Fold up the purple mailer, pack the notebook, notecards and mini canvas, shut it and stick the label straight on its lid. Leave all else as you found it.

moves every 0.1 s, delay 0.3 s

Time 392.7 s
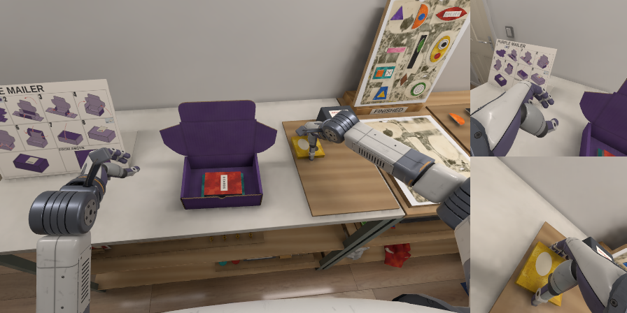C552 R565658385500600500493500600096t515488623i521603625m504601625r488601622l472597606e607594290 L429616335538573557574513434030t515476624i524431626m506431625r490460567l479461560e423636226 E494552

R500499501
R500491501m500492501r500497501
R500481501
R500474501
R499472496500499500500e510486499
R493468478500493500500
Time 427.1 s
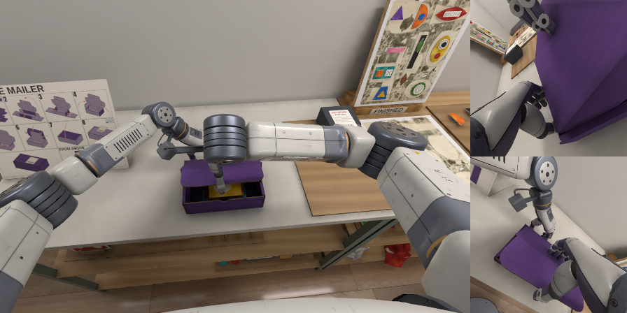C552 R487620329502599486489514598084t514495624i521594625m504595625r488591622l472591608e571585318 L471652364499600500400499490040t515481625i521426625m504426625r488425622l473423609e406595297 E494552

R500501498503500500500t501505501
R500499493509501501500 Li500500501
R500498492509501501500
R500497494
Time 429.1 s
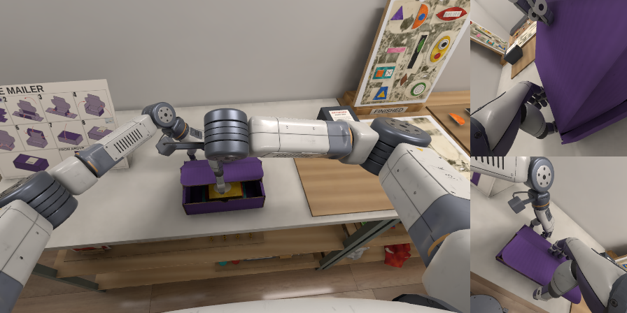C552 R488617327501599484491516598084t515497625i521596625m504596625r488597622l472597606e571583318 L471652364499600500400499490040t515481625i521426626m504426625r488425622l473423609e406595296 E494552

R500506502502500500500i501500500e502497501
R500508499510500501500
R500512496516500502500t500502500m500499500
R500513496517500502500t500503500
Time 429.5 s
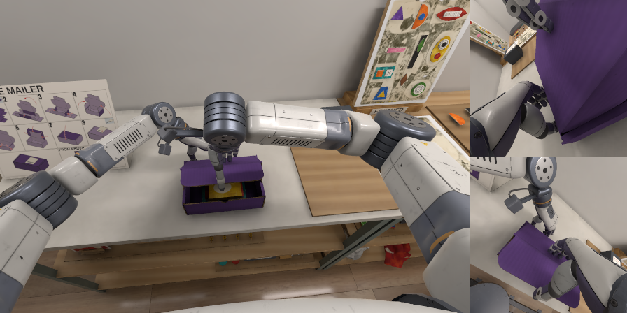C552 R488618329502596473491527596086t515496624i521596625m504597625r488597622l472597606e571579319 L471652364499600500400499490040t515481625i521426626m504426625r488425622l473423609e406595296 E494552

R500510497512500501500t500504500
Rt500505501i500499500
R500503501501500500500
Rt500505501i499499500
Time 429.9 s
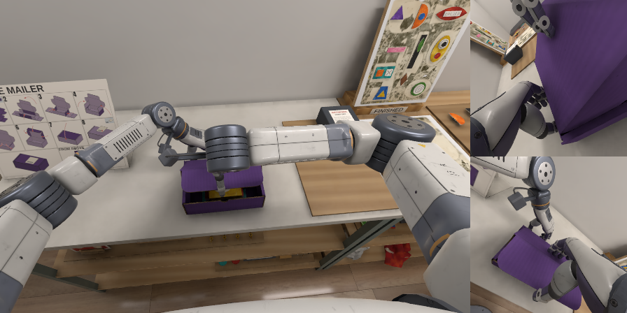C552 R488621329501600494490506599087t515495624i522597625m504596625r488597622l472597606e572581319 L471652364499600500400499490040t515481625i521426626m504426625r488425622l473423609e405595297 E494552

Rt500506501
hold
R500503503498500500500t500507501
R500504506497500500500
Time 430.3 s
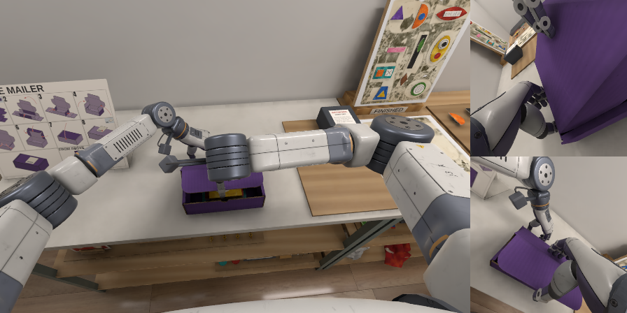C552 R488622329500600497490503599087t515495624i521596625m504597625r488597622l472597606e572581319 L471652364499600500400499490040t515481625i521426626m504426625r488425622l473423609e406595297 E494552

R500508505502500500500
R500513503510500501500t500508502
R500517502514500502500t501510502i500498501m500498501 Li500500499
R500518502515500502500t501511502e500509496
R500517501517500502500t501512502e496509496
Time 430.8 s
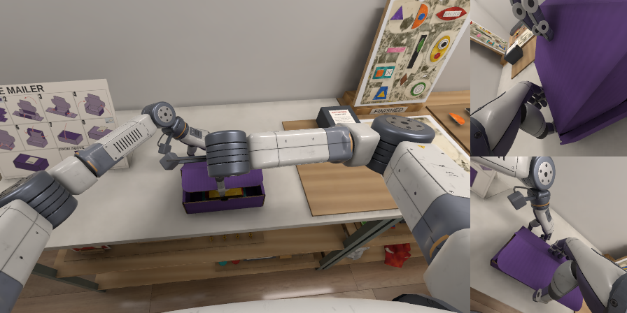C552 R488623330500600497490503599088t515494623i521597625m504597625r488597622l472597606e573582318 L471652365499600500400499490040t515481625i521426626m504426625r488425622l473423609e406595297 E494552

R500516500519501502500t501512502e496512496 Li501499500
R500517504512500501500i500496501m500496501e498510496 Li501498500
R499519509503500501500t501509501m500496500e501506497
R499519513496500500500
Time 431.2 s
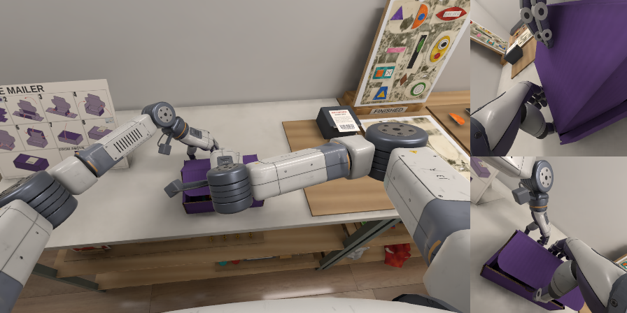C552 R488628331498598520490480597088t515495624i521598625m504598625r488597622l472597606e572585317 L471652365499600500400499490040t515481625i520427625m504426625r488425622l473423609e406595297 E494552

R499518513493500499500i501495501 Li501498501
R500513509493500499500
R500509504i501493501m500494501
Ri500492501 Li501499500
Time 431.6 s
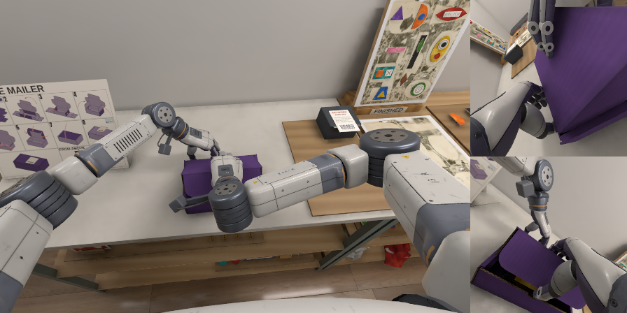C552 R487634334497595530490470595086t515498625i521599625m504598625r488597622l472597606e572588316 L471652365499600500400499490040t515481625i521426625m504426625r488425622l473423609e406595297 E494552

Rm500493501
Rt501507501i500492501
R500508501494500500500i500491501m500493501 Li501499500
R500510503491500499500m500493502r500499500
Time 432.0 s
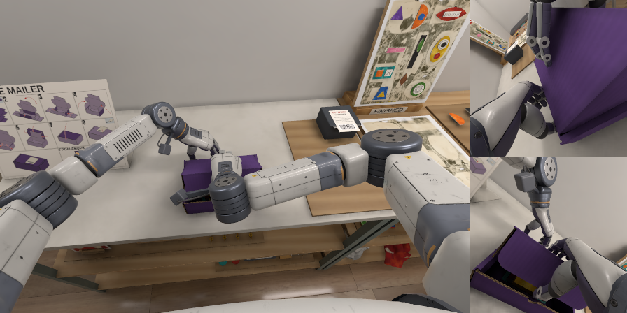C552 R487636336498596527490473596086t515498625i521599625m504599625r488598622l472597606e572588316 L471652365499600500401499490041t515481625i521425626m504426625r488425622l473423609e406595297 E494552

R500511502489500499500m500492502
R500512501489500499500i500491502
R500512500489500499500i500491502
R500508500490500499500i500495501
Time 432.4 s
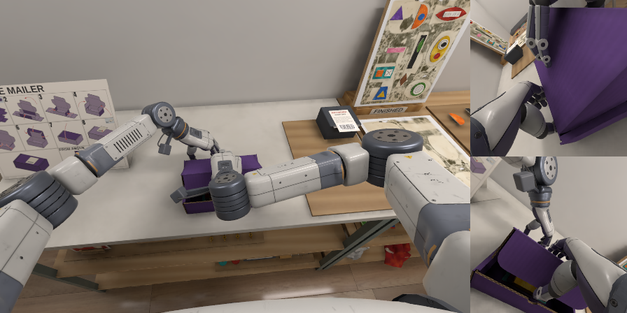C551 R487636337497597524490476597086t515497624i521598625m504598624r488597622l472597606e573587316 L471652365499600500401499490041t515481625i521426625m504426625r488425622l473423609e406595297 E494552

Ri500498500
Rt500506501i500499500m501497501
Ri500501500
R501506500497500499500m501498500
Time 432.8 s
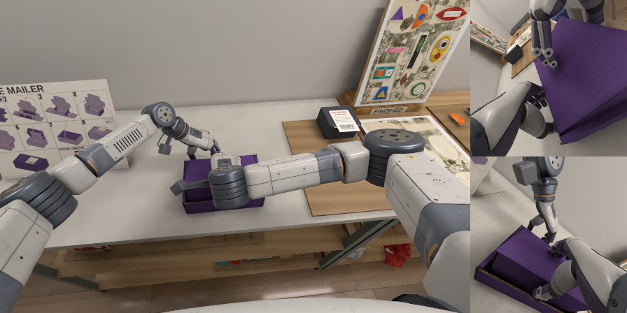C552 R487638337498599513490487599079t516498625i521591626m503594626r488597622l472597606e573587316 L471652365499600500401499490041t515481625i521426625m504426625r488425622l473423609e406595297 E494552

Rt499507500i500502500
Rm501498500
R500505501497500500500i500502500 Li501500500
R500506501495500500500
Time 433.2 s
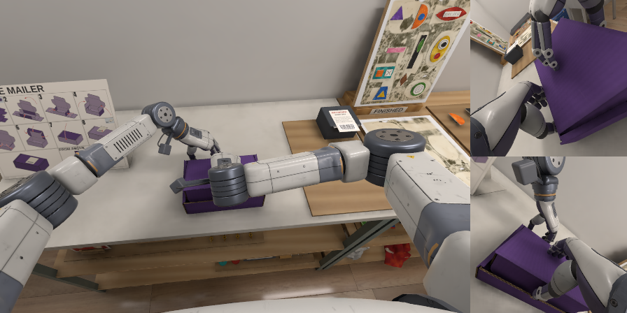C552 R487638336499599512490488599082t516497625i521592626m504595626r488597622l472597606e573587316 L471652365499600500401499490041t515481625i521426625m504426625r488425622l473423609e406595297 E494552

R501507501493500499500t499507501i501502500m501498501
R501508500491500499500
R500508500491500499500i500502499e501497501
R500508500490500499500m501498502 Li500499500
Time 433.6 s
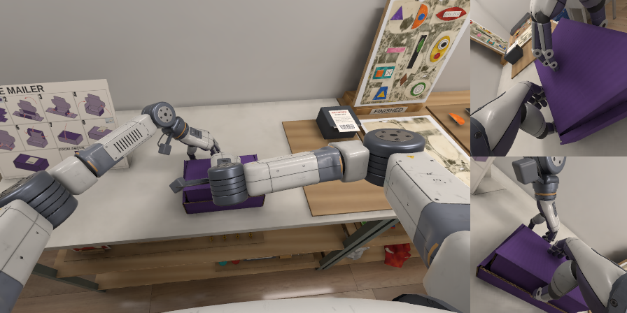C552 R487639336499599510490490599083t515497624i521595626m504595625r488597622l472597606e573587316 L471652365499600500401499490040t515481625i521426625m504426625r488425622l473423609e406595297 E494552

R500508500489500499500
R501504498
R501498495498500500500
R502496481t500498500i500499501
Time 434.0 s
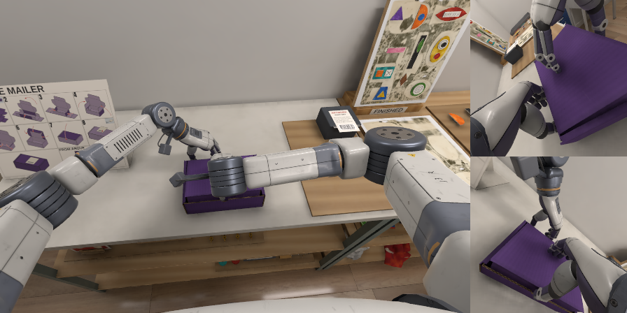C552 R487640336500600501490499600084t515497624i521596625m504596625r488597622l472597606e573586316 L471652365499600500401499490040t515481625i521426625m504426625r488425622l473423609e406595297 E494552

R504499466t500495500m500500499
R504505470t500494499i500499500m499502499
R502510485e500505498
R500510496
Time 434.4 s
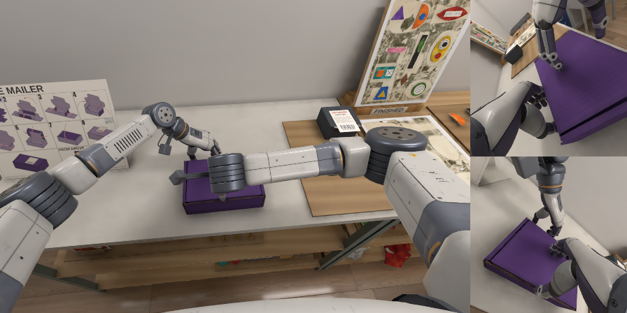C552 R487640332501600497490503599077t515503625i521597625m505594627r488597622l472597606e573587315 L472652364500600500400499490041t515481625i521425625m504426625r488425622l473423609e406595296 E494552

hold
hold
Li500501500
R500501500t500505500i500495500m500496500r500496500l500499500 L500499500
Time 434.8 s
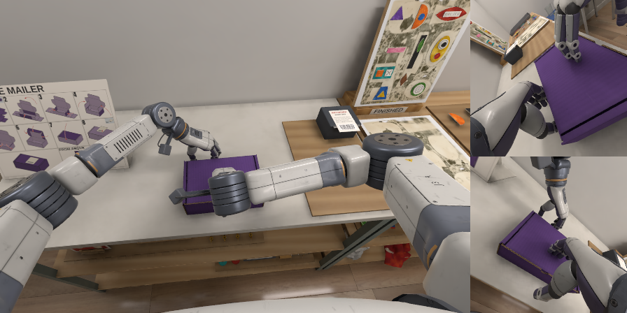C552 R488642324500600497490503599084t515498624i521596625m504598625r488597622l472597606e573589315 L471652364499600500400499490041t515481625i521425625m504426625r488425622l473423609e406595297 E494552

R500491500t501514500i500487500m500488500r500488500l501492503 L496492504
R502478501500500500500i500487500m500488500r500488500 L490483507
R522474511506500501500t500513500i500487500m500488500r500488500l500484502 L482469499500498502500
R548480522514500502500t500512500i500487500m500488500r500488500l500486501e553479490 L477458484499495504500
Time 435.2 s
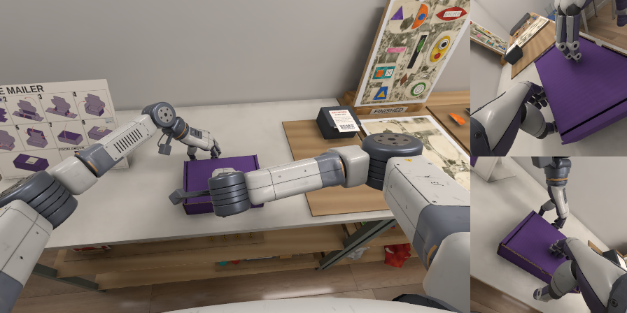C552 R488642324500600497490503599083t515498624i521595625m504598625r488596622l472597606e573589315 L471652364499600500400499490041t515481625i521426625m504426625r488425622l473423609e406595297 E494552

R565485529518500502500t500511500i500488500m500488500r500488500l500489500e570477478 L477455476499494506500
R570486530519500502500t500509500i500488500m500488500r500488500l500490500e572476468 L480458477499494506500
R569488530519500502500t500509500i500496500m500488500r500490500l500490500e569478459 L487473485499496504500
R568490531519501502500t500508500i500496500m500495500r500495500l500496500e564481451 L494489494
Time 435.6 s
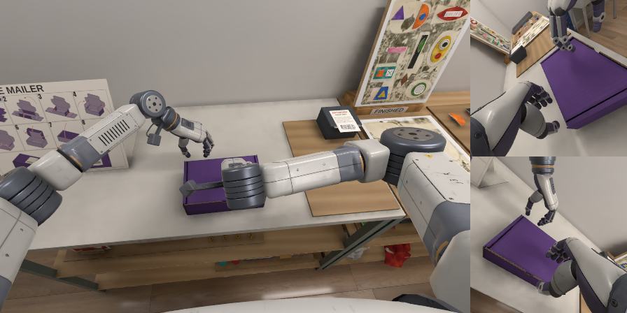C552 R494634327500600502490498600055t515512624i521580625m504584625r488582622l473583610e583584313 L466643364498600500401498488040t515481625i521426625m504426625r488425622l473423609e399590295 E494552

R568494531520501502500t500502500i500497500m500495500r500497500l500497500e556483446
R569499530520501502500t500503500e547484445 L500501501
R570504529520501502500t500504499e537486448
R570507529520501502500t500501500r500499500e527489455
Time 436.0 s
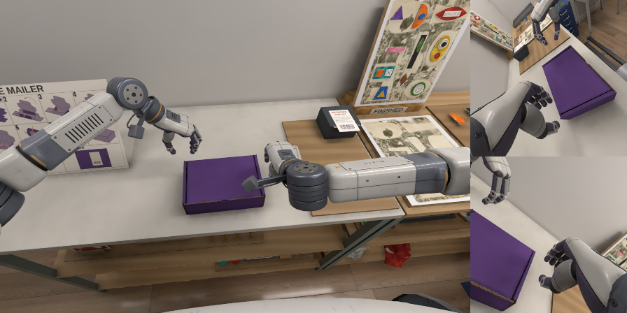C552 R526628342497594533491467594028t515526624i521568625m504568625r488567622l472569609e612575297 L458628357491600499402491481040t515481625i521426625m504426625r488425622l473423609e389585292 E494552

R570510528520500502500t500505499i500497499m500498499e518492465
R570510529520500502500t500499501i500500501m500499500
R569510529520500502500i500501500m499500500
R568510529520501502500m500501501
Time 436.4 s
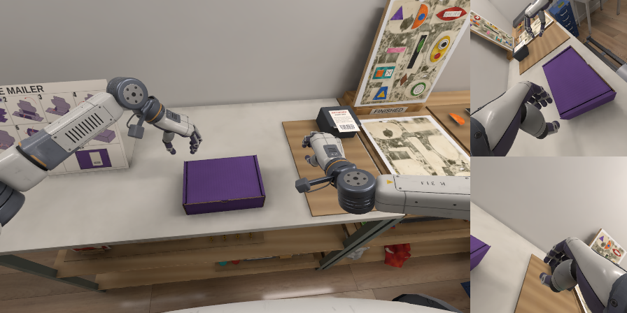C552 R555629355495581558494442581021t515529624i521565625m504566625r488566622l472569610e628569276 L458629357491600498402491481040t515481625i521426625m504426625r488425622l473423609e389585292 E494552

R565512529519501502500m500501500
R560515530518500502500e489519516
R540518525512500501500e486521521
R516520519
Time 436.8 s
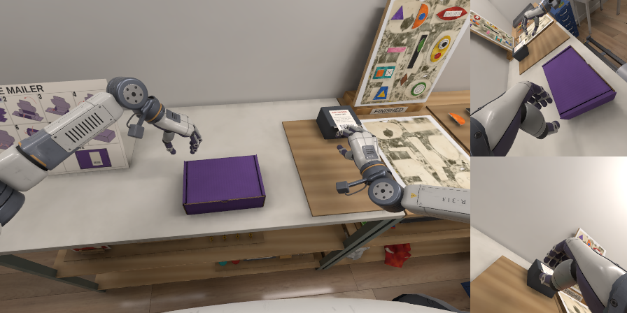C552 R581632366494565576495424564021t515528625i521565625m504565625r488566622l472568610e631569268 L459629357491600498402491481040t515481625i521426625m504426625r488425622l473423609e389585292 E494552

R501515510502501500500
hold
hold
hold
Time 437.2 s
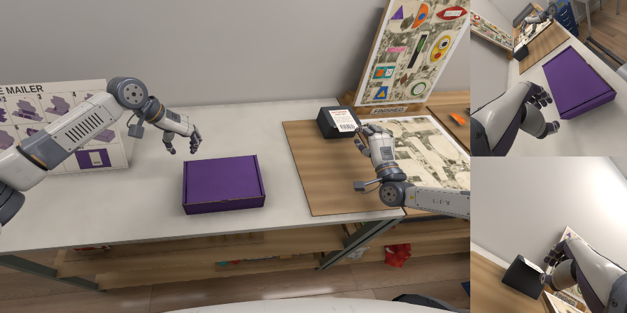C552 R602639377493547588496412547023t515528625i521566625m504566625r488566622l472568610e626576275 L458629356491600498402491481040t515481625i521426625m504426625r488425622l473423609e389585292 E494552

R500504511
R499507521
R498505522
R498502517
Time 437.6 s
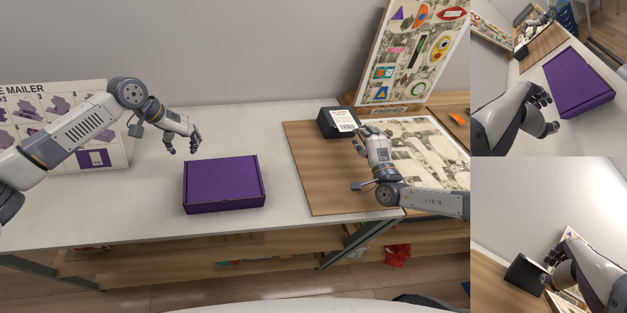C552 R602640378493546588497411546023t515528625i521566625m504566625r488566622l472568610e625578276 L459628357491600498402491481040t515481625i521426625m504426625r488425622l473423609e389585292 E494552

R498500515
R499500513
R499500509
hold
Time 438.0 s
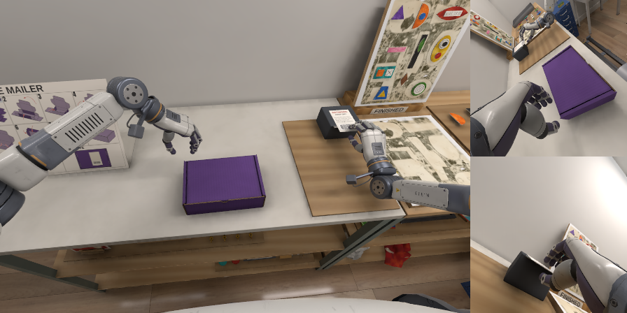C552 R601642386493547588497412546023t515528625i521566625m504566625r488566622l472568610e621581281 L459629356491600498402491482040t515481625i521426625m504426625r488425622l473423609e390585291 E494552

hold
hold
hold
hold
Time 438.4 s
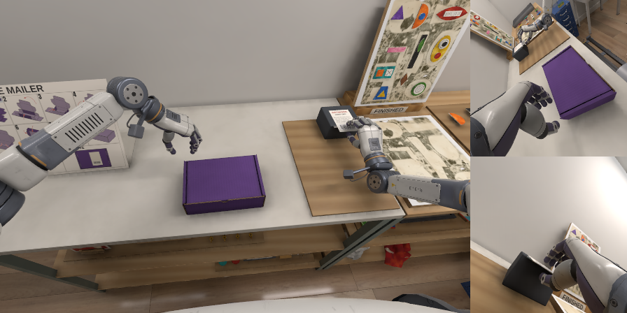C552 R601642390494547588497412546023t515528625i521566625m504566625r488566622l472568610e619583283 L459629357491600498402491482040t515481625i521426625m504426625r488425622l473423609e390585292 E494552

Rt500506499i500496500m500495500r500495500l500494500
hold
Rt500506500i500496500m500495500r500495500l500494500
Ri500496500m500495500r500495500l500494500
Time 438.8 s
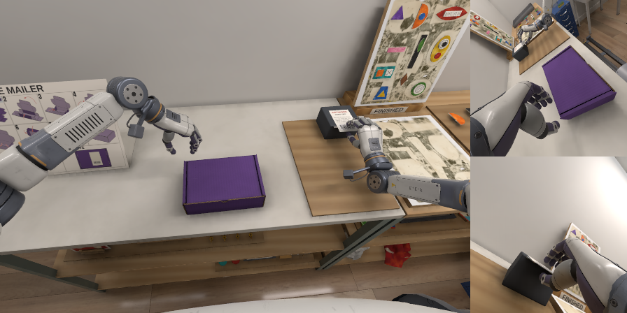C552 R601642390494547588497411546022t515528625i521566625m504566625r488566622l472568610e619583283 L459628357491600498402491481040t515481625i521426625m504426625r488425622l473423609e389585292 E494552

Rt500503500i500496500m500495500r500495500l500494500
Rt500505500i500496500m500495500r500495500l500494500
Ri500495500m500495500r500495500l500494500
Rt500504500i500496500m500495500r500495500
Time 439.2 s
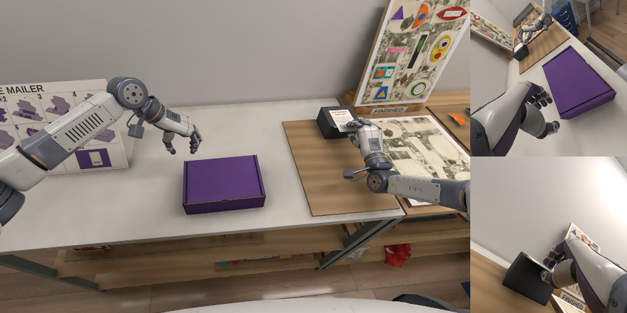C552 R601642390494547588497411546010t515534625i521560625m504559625r488559622l472560610e619583283 L459628357491600498402491481040t515481625i521426625m504426625r488425622l473423609e389585292 E494552

Rt500505500i500495500m500497500r500496500
Rt499500500i500495500m500500499
Rt500503499i500499500m500498499r500496500l501497499
Rt500506498i500499499m500497499r500498499
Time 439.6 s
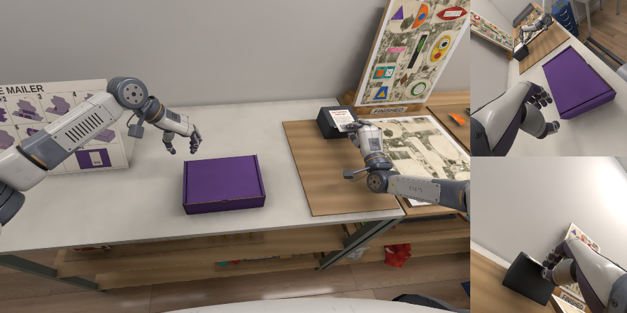C552 R601642390494546588497411546002t515538625i521555625m504554626r488553622l472553610e619583283 L459628357491600498402491481040t515481625i521426625m504426625r488425622l473423609e389585292 E494552

hold
Rr500498499
Rr500498499
hold
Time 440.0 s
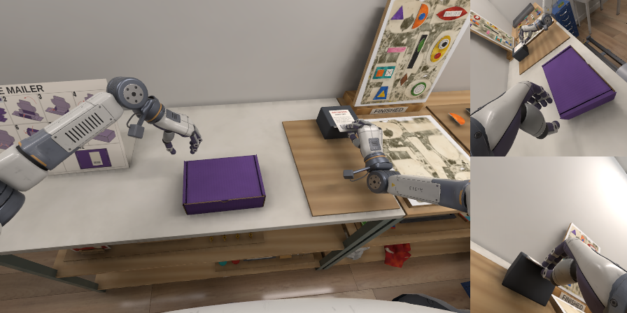C552 R601642390494546588496411546001t515538625i521554625m504554626r487552622l473551609e619583283 L459629357491600498402491481040t515481625i521426625m504426625r488425622l473423609e390585292 E494552

Ri500498499
hold
R501499499
R501496496
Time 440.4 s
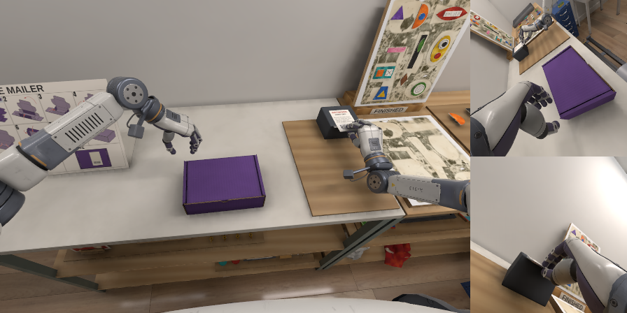C552 R601642390494546588496411546000t515539625i521554625m504554626r487552622l473550609e619583283 L459628357491600498402491481040t515481625i521426625m504426625r488425622l473423609e390585292 E494552

R501493493
R501491491
R501485489
R501475488
R501469487
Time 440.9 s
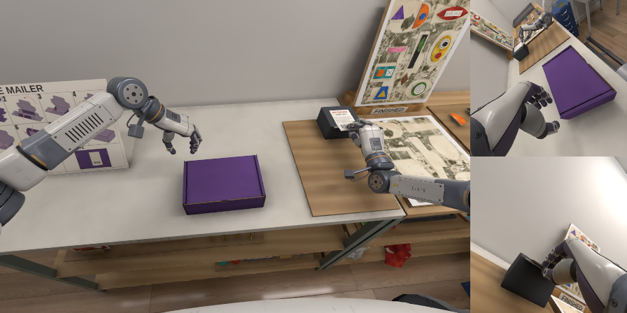C552 R601641389494547588496412546000t515540624i521554625m504554626r487551622l473550609e620581281 L459629356491600498402491482040t515481625i521426625m504426625r488425622l473423609e390585291 E494552

R502467487
R501466488e514476482
R501464491
R488471486
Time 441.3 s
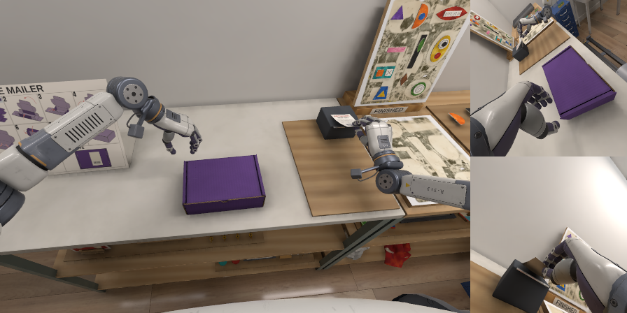C552 R601632384494547588497412547000t515541624i521554625m504553626r487550621l473550609e626575276 L459628357491600498402491482040t515481625i521426625m504426625r488425622l473423609e389585292 E494552

R466484472
R448494461t501502499
R443497457
R442497457
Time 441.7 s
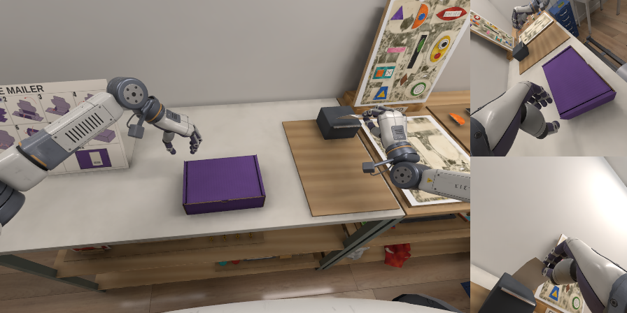C552 R600618379494547588497412546000t515541624i521554625m504553626r487550621l473550609e631566268 L458629357491600498402491481040t515481625i521426625m504426625r488425622l473423609e389585292 E494552

R442497457e496508508
R443497458
R442497458
R442498459
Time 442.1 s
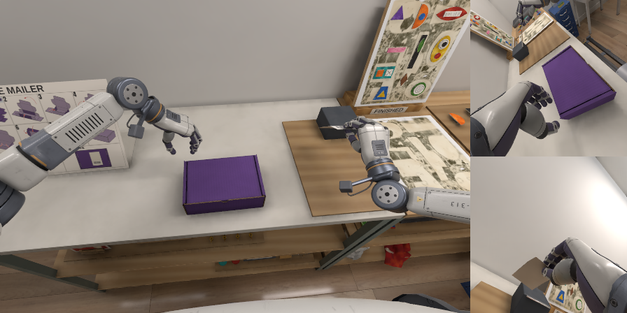C552 R580616364494547588497412546000t515541624i521554625m504553626r487550621l473550609e632567265 L459629357491600498402491481040t515481625i521426625m504426625r488425622l473423609e390585292 E494552

R440498461e478535526
R439499469e470540532
R436500477e458545536
R433502485e447548536
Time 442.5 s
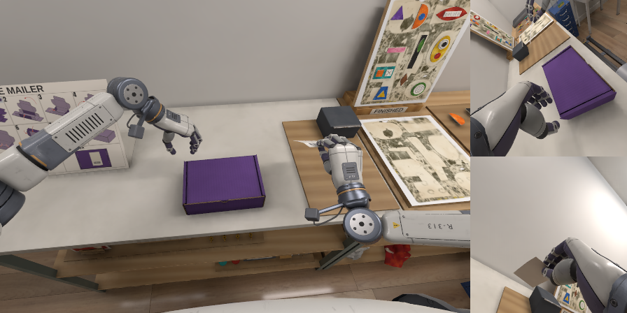C552 R553615344494547588497412547000t515540624i521554625m504553626r487550621l473550609e628575272 L459629357491600498402491482040t515481625i521426625m504426625r488425622l473423609e389585292 E494552

R431503491e439547533
R428504494e434546525
R427504495499499500500e432546512
R436504496e440540500
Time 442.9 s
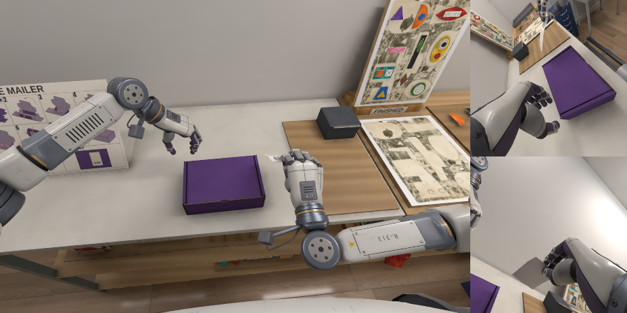C552 R526615334494546588497411546000t515540624i521554625m504553626r487550621l473550609e611594286 L458629357491600498402491482040t515481625i521426625m504426625r488425622l473423609e389585292 E494552

R451503497e454531493
R469501498e470518493
R487501499
hold
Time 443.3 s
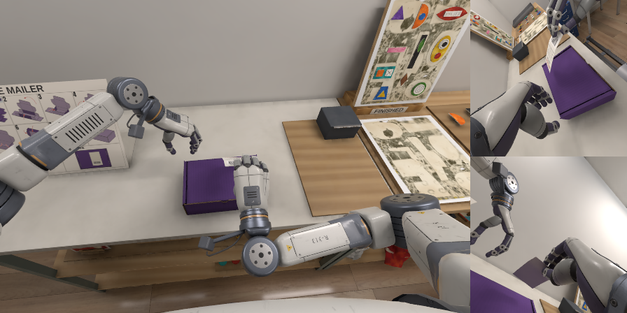C552 R501616332494547588497412547000t515540624i521554625m504553626r487550621l473550609e584612292 L459629357491600498402491482040t515481625i521426625m504426625r488425622l473423609e390585292 E494552

hold
R500500500
R499504502501500499500
R497513506501500496500
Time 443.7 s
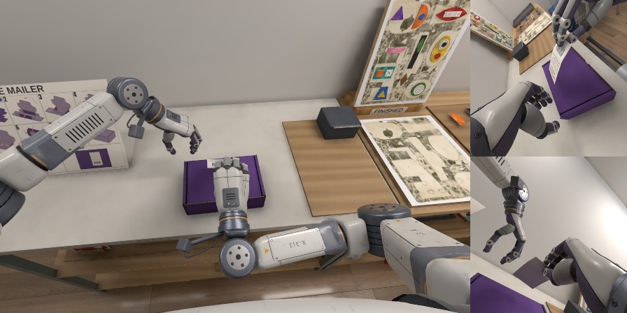C552 R490617332494547588496412547000t515540624i521554625m504553626r487550621l473550609e576617291 L459629357491600498402491482040t515481625i521426625m504426625r488425622l473423609e390585292 E494552

R497520509501500494500
R497523511500500494500
R498525506500500495500e498501500 L512502497498501501500
R500527497e498504496 L534507491495503503500
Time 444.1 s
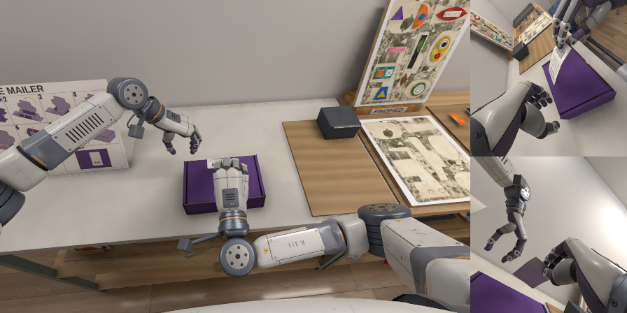C552 R489619333494547588494412546000t515540624i521554625m504553626r487550621l473550609e576617291 L459629357491600498402491481040t515481625i521426625m504426625r488425622l473423609e390585292 E494552

R501528491e498507492 L551511486493504504500
R503527490 L557511484492505505500
R502521492 L543514488494504504500
R500515496 L520521495
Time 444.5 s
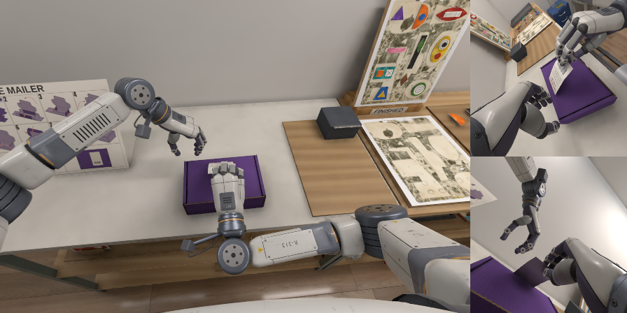C552 R488628335498546589488412546000t515540624i521554625m504553626r487550621l473550609e575618290 L462629356490599496402490483040t515481625i521426625m504426625r488425622l473423609e394586294 E494552

R498508499 L503522500
R498504499 L498514501
L499507500
L501505500
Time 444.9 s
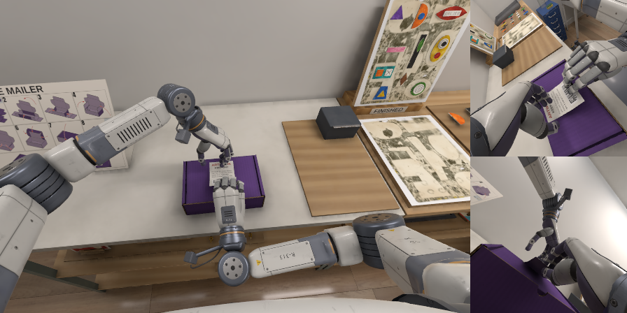C552 R488638332498546589489412546000t515540624i521554625m504553626r487550621l473550609e574621286 L481636350483598488402482490040t515481625i521426625m504426625r488425622l473423609e405588301 E494552

L500504500
hold
L499503500m500497502
R500500501 Lr500499500
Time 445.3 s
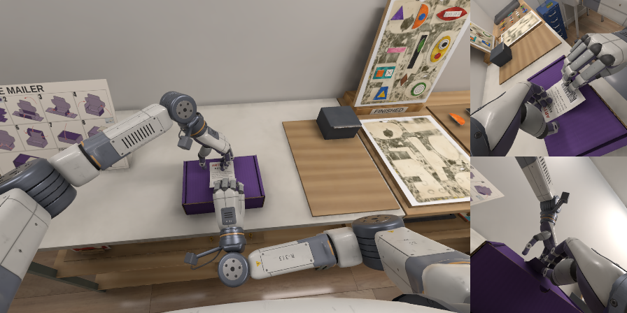C552 R489639332498546589488412546000t515540624i521554625m504553626r487550621l473550609e574621286 L481641350484598488402483490040t515481625i521426625m504427624r488425622l473423609e407590300 E494552

hold
Rt501501500i500499500 Lm499496502
Rt499500500i500499500m500499500 Lm499495502
Rt500498500i500502500m500502500r500502500l500502500
